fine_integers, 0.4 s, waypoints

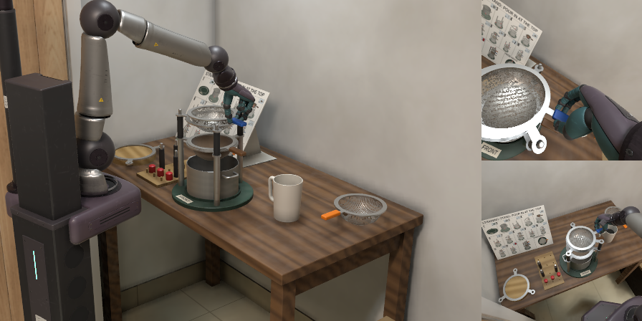R 502 -143 290, 0 14 -99, 97 -26 -4, 16, tips 15 32 124, 24 63 125, 6 63 124, -10 43 56, -22 42 51. Base. Camera -1103 -1334 937, 75 55 -36, 59 -81 1
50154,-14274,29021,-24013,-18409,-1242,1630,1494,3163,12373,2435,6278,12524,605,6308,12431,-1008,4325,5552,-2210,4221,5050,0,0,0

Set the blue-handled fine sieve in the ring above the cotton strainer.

50227,-14282,27566,-24207,-18586,-854,155,1804,5552,11429,2124,4870,11979,528,5310,11989,-1021,4351,5545,-2173,4221,5042,6,9,3
